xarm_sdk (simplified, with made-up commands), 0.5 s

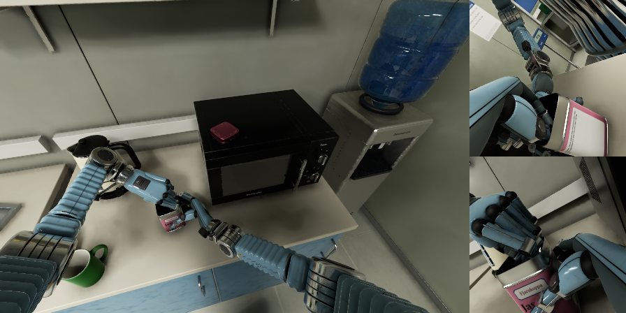R 452 225 52, -23 90 -37, 97 25 1, 76, tips 16 43 128, 24 134 128, 6 136 128, -11 136 123, -27 133 106. L 464 235 93, 26 -10 -96, 36 93 0, 0, tips 19 -73 127, 18 -99 127, 6 -67 80, -9 -64 60, -22 -61 53. Camera 103 1 692, 71 1 -70, 2 -100 0
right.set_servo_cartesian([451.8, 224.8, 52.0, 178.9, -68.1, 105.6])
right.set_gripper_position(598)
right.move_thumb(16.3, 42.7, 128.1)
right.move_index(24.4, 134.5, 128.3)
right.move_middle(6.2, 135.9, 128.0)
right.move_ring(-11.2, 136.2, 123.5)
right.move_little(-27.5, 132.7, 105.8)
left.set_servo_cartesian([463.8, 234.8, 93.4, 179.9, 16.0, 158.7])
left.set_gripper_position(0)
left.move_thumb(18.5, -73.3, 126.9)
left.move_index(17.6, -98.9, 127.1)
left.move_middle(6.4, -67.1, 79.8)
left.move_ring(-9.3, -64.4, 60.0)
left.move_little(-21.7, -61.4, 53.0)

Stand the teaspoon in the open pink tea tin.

right.set_servo_cartesian([451.5, 224.8, 50.5, 180.1, -68.0, 104.6])
right.set_gripper_position(485)
right.move_thumb(16.3, 58.9, 128.2)
right.move_index(23.7, 116.2, 128.9)
right.move_middle(5.8, 125.6, 128.2)
right.move_ring(-10.7, 132.0, 123.4)
right.move_little(-27.5, 132.6, 105.8)
left.set_servo_cartesian([464.0, 235.7, 92.1, 180.1, 16.0, 158.8])
left.set_gripper_position(41)
left.move_thumb(16.3, -69.0, 123.5)
left.move_index(15.4, -112.1, 127.3)
left.move_middle(7.4, -68.6, 81.2)
left.move_ring(-9.7, -63.7, 69.1)
left.move_little(-20.3, -61.1, 60.0)
